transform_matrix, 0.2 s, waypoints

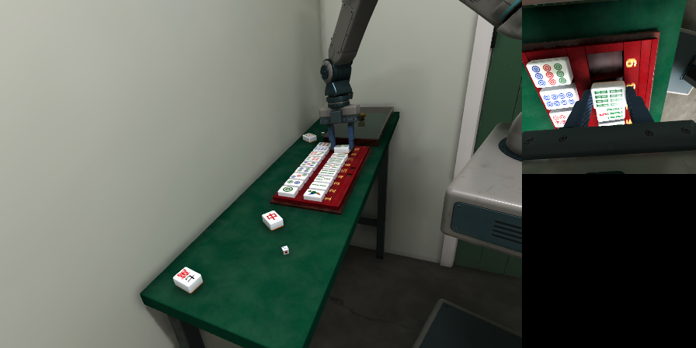R 538 -82 44, -12 9 -99, -95 -30 9, 45. Camera 52 693 421, 68 -59 -44, -70 -70 -14
matrix: 0.284 -0.951 -0.124 0.538 -0.951 -0.296 0.092 -0.082 -0.124 0.092 -0.988 0.044; gripper: 0.045

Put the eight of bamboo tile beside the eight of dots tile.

matrix: 0.285 -0.952 -0.109 0.540 -0.952 -0.295 0.084 -0.083 -0.112 0.080 -0.991 0.042; gripper: 0.037
